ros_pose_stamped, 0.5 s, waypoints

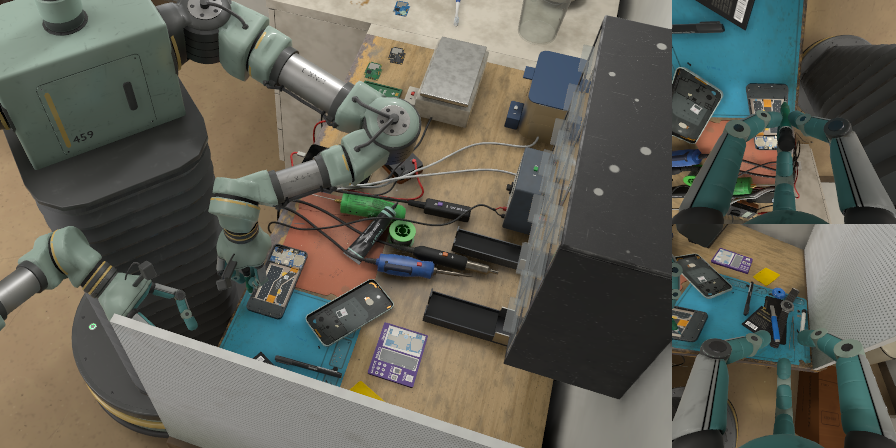R 411 -30 141, 71 50 -50, 49 -86 -15, 36, tips 0 -26 146, 23 13 147, -22 12 146. L 333 132 99, 0 0 -100, -28 -96 0, 6, tips 0 14 147, 10 -5 147, -8 -4 146. Base. Camera 1015 -79 1259, -50 29 -82, 48 87 1
right_pose: {position: {x: 0.4110, y: -0.0300, z: 0.1413}, orientation: {x: -0.846, y: -0.188, z: -0.461, w: 0.191}}
right_gripper: {position: 0.0355}
right_thumb: {thumb_x: 0.0000, thumb_y: -0.0259, thumb_z: 0.1465}
right_index: {index_x: 0.0228, index_y: 0.0132, index_z: 0.1468}
right_middle: {middle_x: -0.0217, middle_y: 0.0125, middle_z: 0.1462}
left_pose: {position: {x: 0.3326, y: 0.1318, z: 0.0989}, orientation: {x: -0.990, y: 0.143, z: 0.001, w: 0.001}}
left_gripper: {position: 0.0064}
left_thumb: {thumb_x: 0.0000, thumb_y: 0.0143, thumb_z: 0.1466}
left_index: {index_x: 0.0096, index_y: -0.0052, index_z: 0.1469}
left_middle: {middle_x: -0.0076, middle_y: -0.0036, middle_z: 0.1461}
base: {forward: 0.0000, left: 0.0000, turn_left: 0.000}

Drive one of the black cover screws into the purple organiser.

right_pose: {position: {x: 0.4111, y: -0.0300, z: 0.1412}, orientation: {x: -0.846, y: -0.188, z: -0.461, w: 0.190}}
right_gripper: {position: 0.0357}
right_thumb: {thumb_x: 0.0000, thumb_y: -0.0254, thumb_z: 0.1461}
right_index: {index_x: 0.0223, index_y: 0.0132, index_z: 0.1462}
right_middle: {middle_x: -0.0219, middle_y: 0.0125, middle_z: 0.1462}
left_pose: {position: {x: 0.3316, y: 0.1326, z: 0.0953}, orientation: {x: -0.932, y: -0.364, z: -0.002, w: 0.001}}
left_gripper: {position: 0.0227}
left_thumb: {thumb_x: 0.0010, thumb_y: -0.0167, thumb_z: 0.1251}
left_index: {index_x: -0.0164, index_y: 0.0189, index_z: 0.1219}
left_middle: {middle_x: 0.0129, middle_y: 0.0159, middle_z: 0.1271}
base: {forward: -0.0001, left: 0.0001, turn_left: 0.000}
